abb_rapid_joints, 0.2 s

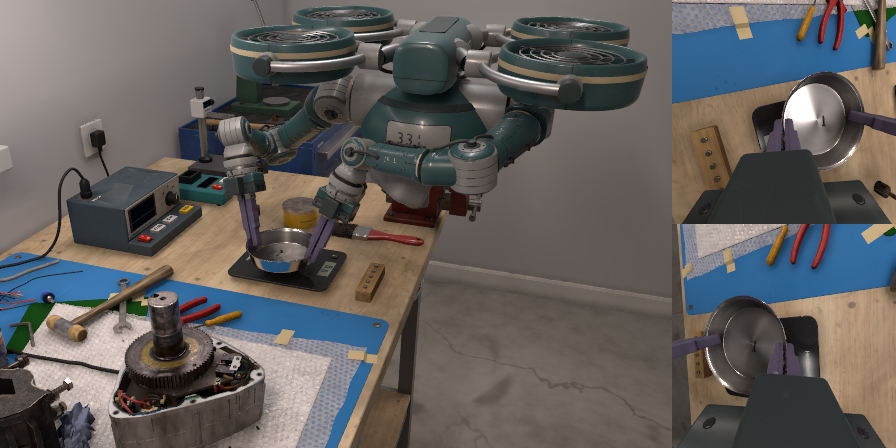R joints -32 41 47 134 77 -98 20, 219 -315 68, 32 28 -91, -14 -93 -34, 3. L joints 81 -13 -97 96 61 -72 108, 240 -178 68, 21 -36 -91, -13 -93 33, 2. Torso joints 618. Camera 1291 207 678, -86 -27 -44, -31 95 1
T_ROB_R: MoveAbsJ [-32.5,41.5,47.3,134.1,76.7,-97.6,20.4], vmax, fine, tool0;
T_ROB_R: g_MoveTo 2.5;
T_ROB_L: MoveAbsJ [80.9,-13.4,-96.5,96.1,60.9,-71.7,108.5], vmax, fine, tool0;
T_ROB_L: g_MoveTo 2.4;
Set_torso [618.2];

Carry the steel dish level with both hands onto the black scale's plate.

T_ROB_R: MoveAbsJ [-39.3,36.3,55.2,134.1,78.6,-97.9,13.6], vmax, fine, tool0;
T_ROB_R: g_MoveTo 0.4;
T_ROB_L: MoveAbsJ [79.8,-17.7,-98.1,95.9,58.8,-71.9,112.3], vmax, fine, tool0;
T_ROB_L: g_MoveTo 0.1;
